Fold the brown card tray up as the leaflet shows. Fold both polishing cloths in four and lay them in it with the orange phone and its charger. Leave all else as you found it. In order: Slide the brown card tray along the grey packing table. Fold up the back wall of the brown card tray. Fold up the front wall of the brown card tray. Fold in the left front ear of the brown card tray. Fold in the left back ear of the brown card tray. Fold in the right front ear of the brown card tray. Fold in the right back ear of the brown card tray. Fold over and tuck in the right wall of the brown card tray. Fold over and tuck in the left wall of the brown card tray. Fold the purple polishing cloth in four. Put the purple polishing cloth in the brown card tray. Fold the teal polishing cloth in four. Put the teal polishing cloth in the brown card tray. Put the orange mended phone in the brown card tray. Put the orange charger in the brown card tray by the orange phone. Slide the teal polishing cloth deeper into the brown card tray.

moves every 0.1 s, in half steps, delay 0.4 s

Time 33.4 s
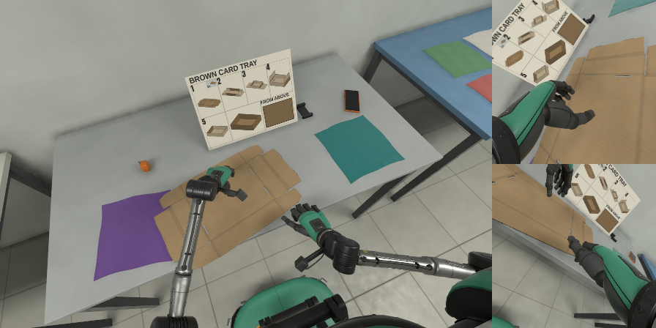C559 R538687306496599510465490593000t564595580i523580605m505584611r487579605l468569591e634645266 L475680342500600500478500402056t565453614i524381617m504383625r486401622l470410607e455646237

Lt498499499i499517511m500510507r500502501
Lt503503503i497541514m501534516r501521513l501509506
Lt504505504i497550505m501555511r503545514l504528511
Lt504505504i498541495m501550500r503553503l506542505
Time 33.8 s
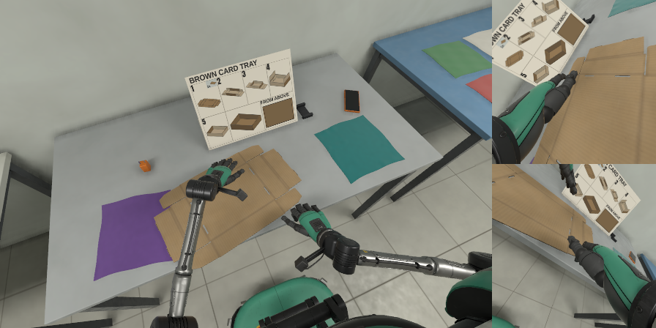C559 R538687306496599510465490593000t564595580i523580605m505584611r487579605l468569591e634645266 L475680342500600500478500402030t560399575i527360600m504348604r483357599l461380588e455646237

Li499520494m500531494r503542493l506538496
Li500508496l503523493
Li500503498m500506497
Ll501504499
